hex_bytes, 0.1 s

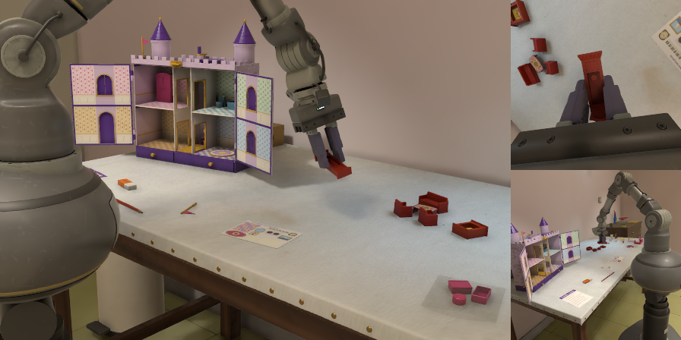R 156 294 1205, 32 94 -7, -89 28 -36, 25. Camera 1165, 0 26 97, 100 -1 0

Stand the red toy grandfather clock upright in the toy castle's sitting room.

70688678D8367A787AC68
